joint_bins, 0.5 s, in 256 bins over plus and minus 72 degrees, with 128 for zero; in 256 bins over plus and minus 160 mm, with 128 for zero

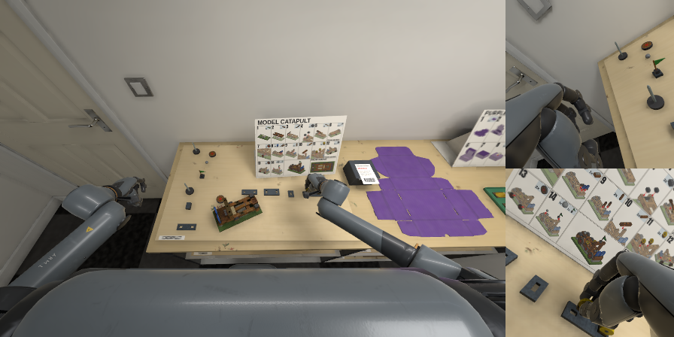R joints 0 52 -44 103 2 -43 63, 483 -264 63, 1 1 -100, 100 -1 1, 0, tips 17 40 123, 24 56 125, 6 56 124, -13 40 60. L joints -37 57 -1 127 19 -50 49, 394 421 183, 0 0 -100, -96 -26 0, 10, tips 17 -28 108, 26 -65 109, 6 -44 75, -13 -40 66. Torso joints 870. Base. Head 0 56. Camera 121 0 773, 56 0 -83, 0 -100 0

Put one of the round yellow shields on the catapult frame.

129 139 130 149 136 116 127 0 128 128 128 128 128 128 128 128 128 128 129 127 128 128 128 128 128 128 128 28 128 128 128 128 128 128 128 128 128 128 128 128 129 128 128 128 128 128
